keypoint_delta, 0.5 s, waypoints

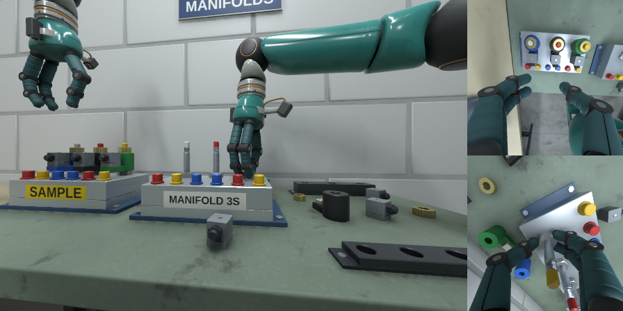R 30 29 322, -4 100 -3, -48 -4 -87, 20, tips 0 -18 145, 12 19 146, -12 20 146. L -357 -112 318, 1 100 1, 99 -1 -10, 44, tips 0 32 146, 12 -30 147, -12 -30 147. Base. Head 6 0. Camera 105, 0 0 100, 100 0 0

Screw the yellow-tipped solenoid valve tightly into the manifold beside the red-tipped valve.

R502501491506499475493501549t500512496i500491497m500489497 L500500500504500500495500501t500500500i500500500m500500500 B500500500 E500500
